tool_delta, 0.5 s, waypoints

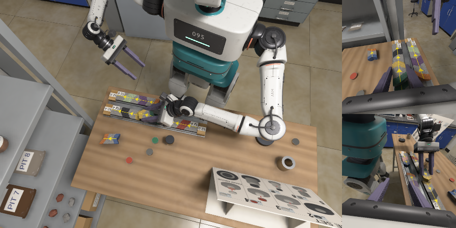R -173 902 609, 68 64 -35, -46 0 -89, 68. L -132 967 414, -72 67 17, 23 0 97, 47. Base. Camera 1032, -2 92 39, 100 2 0

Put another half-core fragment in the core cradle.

R500500500 L483500515500500500488 B500500500
